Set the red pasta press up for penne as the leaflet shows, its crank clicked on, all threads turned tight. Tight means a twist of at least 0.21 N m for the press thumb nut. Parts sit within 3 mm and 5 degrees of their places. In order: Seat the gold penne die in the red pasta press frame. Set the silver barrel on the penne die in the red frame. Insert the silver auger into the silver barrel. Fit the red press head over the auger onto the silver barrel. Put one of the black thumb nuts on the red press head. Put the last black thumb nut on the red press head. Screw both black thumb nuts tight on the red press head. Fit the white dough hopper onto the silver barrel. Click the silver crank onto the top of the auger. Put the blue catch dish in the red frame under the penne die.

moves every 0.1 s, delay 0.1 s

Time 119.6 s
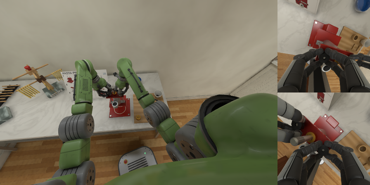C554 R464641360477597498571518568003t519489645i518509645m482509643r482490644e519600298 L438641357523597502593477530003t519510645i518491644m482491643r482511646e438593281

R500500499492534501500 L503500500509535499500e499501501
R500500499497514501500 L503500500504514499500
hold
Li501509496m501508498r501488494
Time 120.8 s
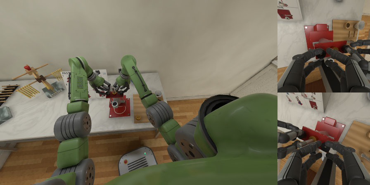C554 R464635359468595497581529552009t519487645i518512644m482513644r482487645e521599297 L439635357532595503594468510009t520513646i518488644m482487643r482512645e436591281

R500501500518447501500t500497501i500504502m500504502r500496501 L500500500482446498500t499504501i500495502m500496503r500505501
R500500499519446501500t499497501i500504502m500504502 L500500499482446498500
R501499499519446502500t499497501i500503502r500497501 L500499498482446498500i500496501m500497502
R501499498518446502500i500503501m500502501 L501499498481446498500
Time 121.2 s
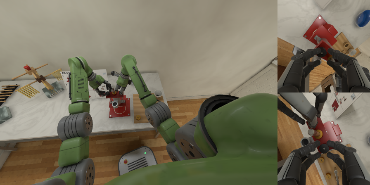C554 R464635359468595497521510597017t519483646i518516646m482516646r482483646e521602298 L439635357532595503558477578017t519518646i518485646m482483646r482517646e436595281

R501499498518446501500 L501499498481446498500
R501499499518447501500m500502500 L501499499482447499500
R500500500518447502500m500501500e499505504 L500500499482447499500r500501500e499503503
R500500500518446502500e500501503 L500499499481446498500e499499502
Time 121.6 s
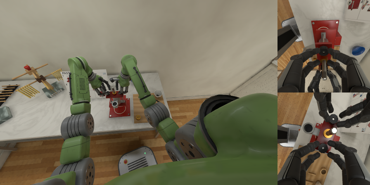C554 R464635359468595497441482578021t518482647i518518647m482518646r482482647e520607300 L439635357532595503477504597020t519518647i518482646m482482646r482518646e435599283

R501499498519446501500e499499503 L500499499481446498500e499497501
R501499498519446501500 L501499498481446498500m500499501
R501499498519446501500 L501499498482446498500e500499501
R501500499518446501500 L501500499482446499500
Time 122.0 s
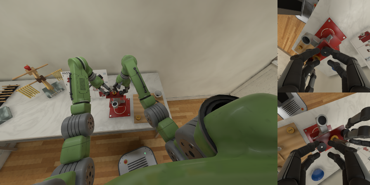C554 R464635359468595498406468509021t518482647i518519647m482518646r482482647e519609300 L439635357533594503418527551020t519518647i518482646m482481647r482518646e435599283

R500499499518446501500e498505505 L500500499482447499500e500499503
R500499499518446502500e499501503 L500499499481446498500e499499502
R500500499518447502500e500500502 L500499499482446498500e499498502
R501500499518447501500e500499501 L501499498482446498500e499500503
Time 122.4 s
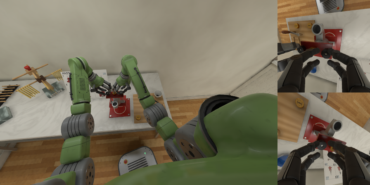C554 R464636359467595497429473435021t518482647i518519647m482518646r482482647e519610301 L439636357532595503409532473020t519518647i518482646m482481647r482518646e435599283

R501499498519446501500e499499501 L501499498482447498500e500500502
R501499498519446501500 L500500499481446498500e499499502
R500500499518446502500e499502502 L500500499481446498500e499499502
R500500499518446502500e500498501 L501500499481446498500e500500502
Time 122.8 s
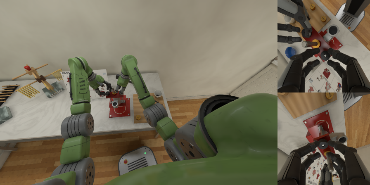C554 R464635359468595497485492401021t518482647i518519647m482518646r482482647e519610301 L439635357533595503447521418020t519518647i518482646m482481647r482518646e435598283

R500499499519446501500e502497500 L501499499482447499500e500500501
R501501498519446501500e500501500 L501501498482447499500e500502501
R501500499519446502500 L500500498482446498500
R501500499518446502500e499505502 L500500498482446498500e499506503
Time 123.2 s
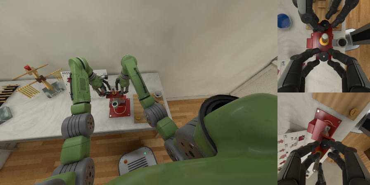C554 R464636359468595497564520426021t518482647i518519647m482518646r482482647e519611301 L439636357533594503528493404020t519518647i518482646m482481647r482518646e435600283

R500501499518449501500 L500501499482448499500
R500506499514460501500 L500506499486460499500
R501510499509474501500 L500510499491474499500
R501508499504487500500 L500508499496487500500
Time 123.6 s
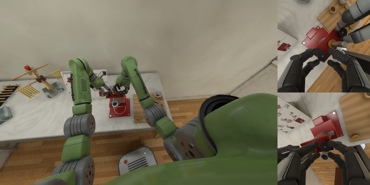C554 R464638359468595497592530475021t518482647i518519647m482518646r482482647e519613301 L439638357533595503573477435020t519518647i518482646m482481647r482518646e435602284

hold
hold
hold
hold
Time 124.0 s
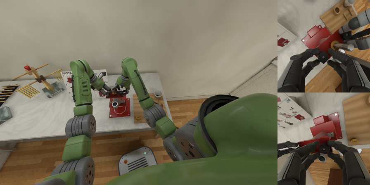C554 R464639359468595497593531482021t518482647i518519647m482518646r482482647e519615301 L439639357532595503577476441020t519518647i518482646m482481647r482518646e435605284

hold
R500501499500500499500t500506500i500494500m500495500r500505500 L501501499500500502500t500495500i500504500m500506500r500496500
R500503499500501496500 L501503499500501504500
R499504499501501495500r500505500 L502504498500502506500t500495500i500504500r500496500
R499504498500505494500t500501500i500498500r500502500 L502503498501505506500t500497500i500504500m500500499r500496500
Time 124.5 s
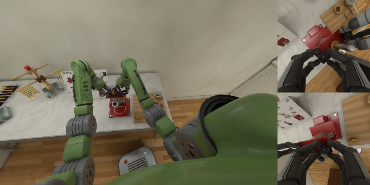C554 R464640359470595497594529481013t518486647i518515647m482515647r482485647e518615302 L439640357530595503578478441014t519514647i518484646m482484647r482516646e436605284

R500503498494523496500t500503498i500495498m500495498r500505498 L502502498506523504500t499500500i500501500m500502499r500498500
R501501499489543498500t500507497i500489496m500490496r500510496 L501501499511543502500t500496498i500505498m500508497r500494498
R501500499486554499500t500511495i500485493m500484493r500515493 L501500499514554501500t500492496i500511495m500514495r500489495
R500499499486556499500 L501500499514556501500t500489495i500515493m500517493r500485493
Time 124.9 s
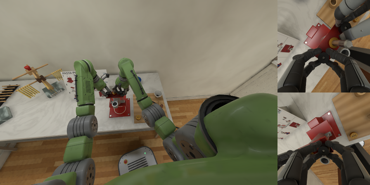C554 R464641359475597498580519443005t518489646i518510646m482513646r482488646e517611301 L439641357524597502549490413008t519512646i518487646m482488646r482513646e438603283

R500499499486557499500t500509496i500487494m500485493r500515493 L501499499514557501500m500515494r500487494
R500499499486557499500t500505498i500492497m500490496r500509496e501492499 L502499499515557501500t499492497
R500499499485557500500 L502498499515557501500
R500499499485556500500t500504499 L501498499515557501500
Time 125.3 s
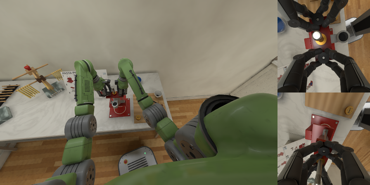C554 R464642359477597499514502401003t519491645i518510645m482512646r482490645e518608299 L439642357524597502472509404004t519509645i518489645m482489645r482511645e438600282

R500499498486557500500t500505498i500489496m500487494r500510496 L502498499515557501500
R500499498486556500500t500506498i500487495m500485493r500511496 L502498499514557501500
R500498499486557500500t500507497i500485493m500483492r500512495 L502498499514557501500
R500498499485557500500 L502498499515557501500
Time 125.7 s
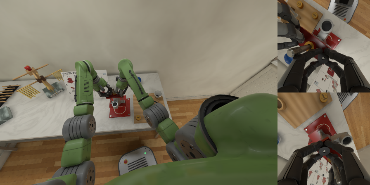C554 R464642359476597498440484422003t519491645i518510646m482512646r482491645e519604298 L439642357524597501413522456003t519508644i518489645m482490646r482511645e438597281

R500498499485557500500i500486493e500491500 L502498499515557500500e500498499
R500498499486556500500r500510496 L502498499515557500500
R500498499486557500500e499501502 L502498499515557500500
R500498499486557500500t499508497m500485493r500508498 L502498499515557500500
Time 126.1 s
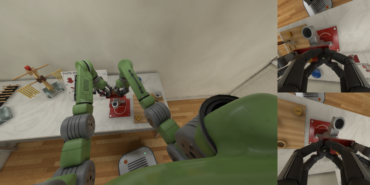C554 R464642359476597499403476493003t519491645i518510646m482511645r482492643e520601297 L439642357524597501409522536001t519506643i518490644m482491646r482512645e438594281

R500498499485557500500e498501504 L502498499516557500500e500499500
R500498500485556500500e498500505 L502498499516557500500e499503500
R500498500485556500500e498501504 L502499499516557500500
R500498500485557500500t499509496i501486493m501487495r501507499e499498503 L502499499515557500500e499501500
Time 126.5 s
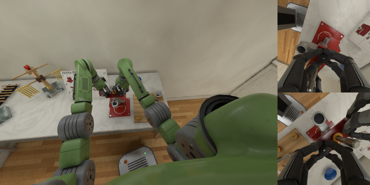C554 R464640359476597499422482560004t519490646i518510646m482510645r482492643e519600297 L439640357524597501455510589000t519506643i518491644m482491646r482512645e438592281

R500499500485557501500e500499502 L502499499515557500500
R501499499485557501500e500502503 L502499499515557499500e498505502
R500499499485557501500i501485492m501489496r501508498 L502499499514557499500
R500499499485557501500 L502499499514557499500e498504502
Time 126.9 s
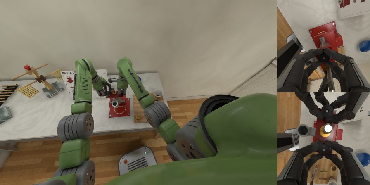C554 R464640359477597499490499599004t519490646i518510646m482509644r482491644e519600298 L439640357523597502532490594000t519507644i518491643m482491646r482512646e438592281

R500499499486557501500 L502499499514557500500t499493498i500510497m500513494r500486494
R500499499486557501500 L502499499514557500500e499502502
R500499499486556501500t499510495i501486492m501491497r501511496 L502499499514557500500
R500499499487553500500 L502499499513553500500
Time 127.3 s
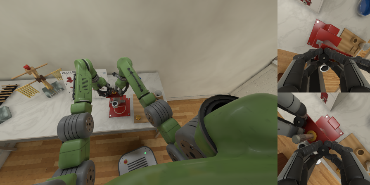C554 R464640359477597498564517575003t519490646i518509646m482509644r482490645e520595297 L439640357523597502589478539001t520507645i518490644m482491645r482511646e438592281

R500499499492535500500i501487493m501491497r501511496 L502499499509535499500
Re500499501 Lt499495497i500510496m500509496r500489495e499503501
Ri501488494m501490497r501512495 Lt499496497i500508497m500508497r500491496
L502499499501500499500t499497498i500507498m500506498r500492497
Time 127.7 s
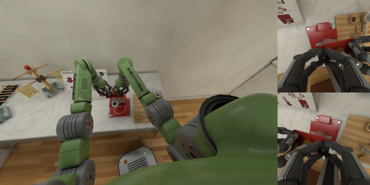C554 R464641359476597498592523531002t519490646i518508645m482509644r482490646e520593296 L439640357524597501596476488002t520507646i518490645m482492644r482511645e438592281

hold
R500498499500500502500t499508497i501490496m501493498r501509497 Lt499496498i500508497m500508497r500491496
R500495499500499504500t500503499i500497499m500498499r500503499 L502495499501499497500t499499499i500505498m500504499r500495498
R501490499500498506500t500499500i500501500m500501500r500499500 L502491499501498495500t499506500i500498500m500496501r500502500
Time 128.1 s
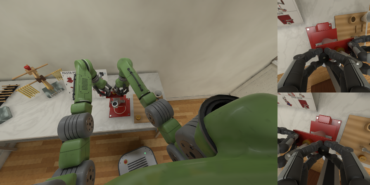C554 R464641359476597498592523531002t519490646i518509645m482509645r482490646e520593296 L439641357524597502596476487002t520508645i518490645m482492644r482512645e438592281

R501485499501498507500t500499500 L501486499501498493500t499510501i500493501m500491502r500506501
R501482499502495506500t500498499i500500499m500501499r500498499 L501482499500495493500t499510501i500493501m500491501r500507501
R501485499507478505500t500497500i500500499m500499498r500498499 L500485499494478495500i500494501m500493500r500506501
R501495499513459503500t500494500i500504500m500502499r500494500 L500495498486459497500i500497501
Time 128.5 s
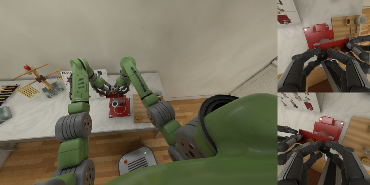C554 R464637359469595498589530534006t519489646i518511645m482514646r482489646e522595295 L439636357532595503595469491016t519517646i518484646m482483647r482515646e436591280

R501500500518448502500t499494501i500506501m500504501 L499500500482449498500t499500500i500499500m500499500
R500500500519447501500i500506501m500504501r500495501 L500500500481447499500t500499500m500501500
R500500499519447501500i500504501m500503501 L500500499482447499500
R501499499518447501500t500499500i500503501m500502501 L501499498482447499500
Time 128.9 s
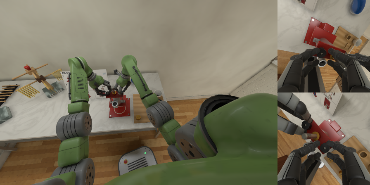C554 R464635359467594497548519585017t518483646i518515645m482516645r482483646e522598296 L439635357533594503578471555021t518519646i518481647m482480647r482519646e436594282

R501499498518447502500m500502501 L501499498482447498500
R501499498518447502500 L501499498482447498500
R501500499518447501500 L500499499482447498500
R500499500519447501500 L500499499481448498500e499502503
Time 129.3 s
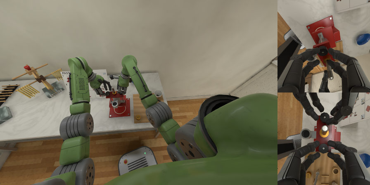C554 R464635359467594497476495597020t518482647i518518646m482518646r482482646e521602298 L439635357533594503517491598021t519518646i518481647m482481646r482519646e435598283

R500500499519447502500e497506504 L500499499481447498500e500497502
R500500498518447502500e500501501 L501500499481447499500e500497501
R501499498518448501500 L501499499482447499500
R501499499519447501500 L501499498482448499500e500500502
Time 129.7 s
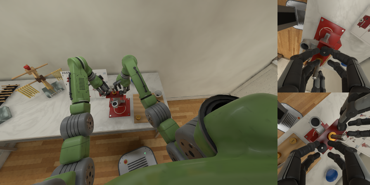C554 R464635359467594497414471542020t518482647i518518646m482518646r482482646e521604298 L439635357533594503439519577021t519518646i518481647m482481646r482519646e435599283

R501499499519447502500e497506505 L500499498482447498500e499498501
R500499499518447502500 L500499499482447498500
R500499499518448501500 L501500499482447498500e499500502
R500499499519448501500 L501500499482448498500
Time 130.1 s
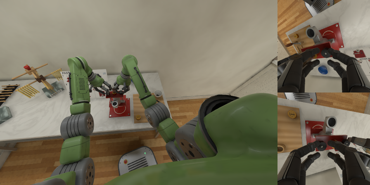C554 R464635359467594497409467474020t518482647i518518646m482518646r482482646e520606299 L439635357533594503407532518021t519518646i518481647m482481646r482519646e435599283

R501500499519447501500 L500499499481447499500e500497501
R501499499519447501500e498505504 L500499499481447499500e499498502
R501500499518447501500e499500502 L501499498482447498500e500498501
R500500498518447502500 L501500498482447498500
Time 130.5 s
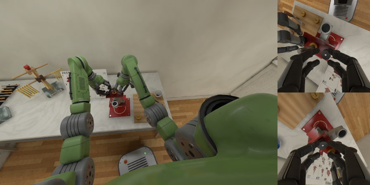C554 R464635359467594498454482413020t518482647i518518646m482518646r482482646e519610301 L439635357532595503423528443021t519518646i518481647m482481646r482519646e435598283

R500500498518447502500e500502502 L500500498482447498500e499502503
R501500499519448501500e500501502 L500500499482447499500e500500503
R501500499519448501500e500499501 L500500499482447499500e500500502
R501501499519447501500 L501501499482447498500e500499500
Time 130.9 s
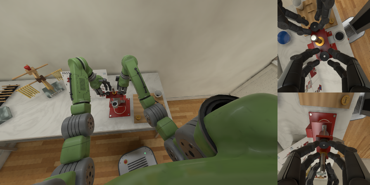C554 R464636359467594497525506403020t518482647i518518646m482518646r482482646e519611301 L439636357533594503484509402021t519518646i518481647m482481646r482519646e435600283

R500500499518447502500e499500502 L500500499482447498500
R500501499518449502500 L500501498482449498500
R500505499514460501500 L500505498486460499500
R501511498509474500500 L501510498491474500500
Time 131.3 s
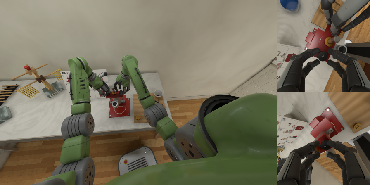C554 R464636359467594497582527450020t518482647i518518646m482518646r482482646e519611301 L439636357533594503554483418021t519518646i518481647m482481646r482519646e435600283

R500508499505487500500 L501508499496487500500
hold
hold
R501499498
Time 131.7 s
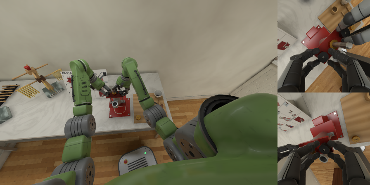C554 R464639359468595498592531474020t518482647i518518646m482518646r482482646e519615301 L439639357533594503573477435021t519518646i518481647m482481646r482519646e435604283

Rt500503500i500498500m500498500r500502500 Lt500498500i500503500m500503500r500497500
R501500498499501498500t500505500i500496500m500495500r500504500 L501501499500501503500t500495500i500505500m500505500r500495500
R501502498499502495500 L501502499500502505500
R500502498500502494500t500505500i500496500m500495500r500505500 L501503499500502506500t500495500i500505500m500499500r500495500
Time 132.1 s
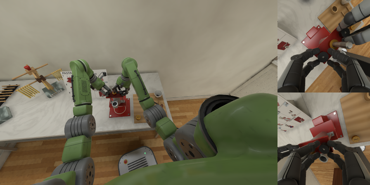C554 R464639359468595497592530473017t518484647i518517646m482517647r482483646e519614301 L439639357531595503572478435017t519516646i518483647m482483647r482517647e436604283

R500502499499505494500t500501500i500498500m500499500r500502500 L502503498501505506500t500499499i500502499m500503499r500498499
R500502499494523496500t500503498i500496498m500496498r500504498 L502502498506523504500t500497498i500506497m500508497r500493497
R501501499489543498500t500506497i500491496m500491496r500508496 L501500499511543502500t500494497i500510495m500513495r500490495
R501500499486554499500t500507497i500491496m500489496r500509496 L501500499514554501500r500490496
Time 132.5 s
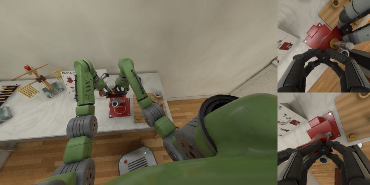C554 R464641359475597497589522460010t518487646i518513646m482513646r482487646e517612301 L439641357524597502564486425009t519512646i518487646m482485646r482513646e438603283

R501499499486556498500t500508497i500491496m500489495r500510496 L501499499514556502500t500494498i500511496m500512496r500489496
R501499499486556498500t500508497i500490496m500488495r500511496 L501498499514557502500t499493497i500512495m500513495r500488495
R501499499486556499500t500508497i500488496m500487494r500512495 L501498499514557501500i500513494r500487495
R501499499486556499500t500506498i500490497m500489495r500509497 L501499499514557500500
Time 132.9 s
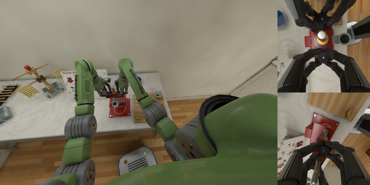C554 R464641359476597498535506407006t519490645i518511645m482511646r482489645e518608300 L439641357524597502493504400005t519510645i518488646m482488645r482511645e438600282

R501499498486556499500t499504498i500492497m500490495r500507497 L501498499515556501500r500488495
R501499498486557499500 L502498499515556501500m500512494
R501499498485557500500t499505498i500490495m500488494r500508497 L502498499515557501500t500495498i500513494
R501499498485556500500t500507498i500489495m500486493r500509497e501493500 L502498499514557501500
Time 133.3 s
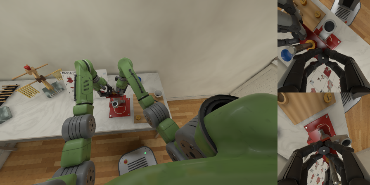C554 R464641359476597498449486415006t519490645i518511645m482512646r482490644e519601298 L439641357524597502418521446003t519508644i518489645m482489645r482511645e438596281

R501499498486556500500i500488495m500485493r500509497 L502498499514557501500
R501499498486556499500t500508497r500508497e499500502 L502498499514556501500
R501499498486557499500t499504499i500493497m500490496r500502500e499501503 L501498499515556500500e499500501
R501499498485557499500t499505498i500491496m500488495r500504499e499501503 L501498499515557500500e498504501
